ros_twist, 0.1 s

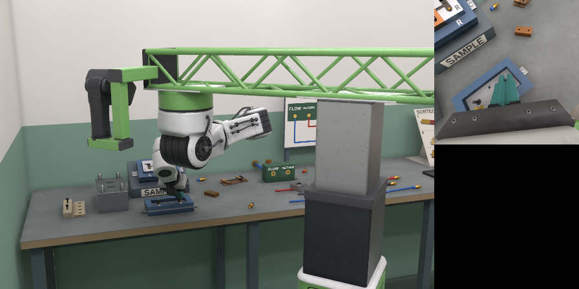R 619 -389 881, 19 -68 -71, -96 -27 0, 4. Base. Camera -327 1020 1455, 47 -85 -22, -88 -48 -1

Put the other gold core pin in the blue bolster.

twist: {linear: {x: 0.000, y: 0.000, z: -0.013}, angular: {x: 0.00, y: 0.00, z: 0.00}}
gripper: {position: 0.000}
cmd_vel: {linear: {x: 0.000, y: 0.000}, angular: {z: 0.00}}
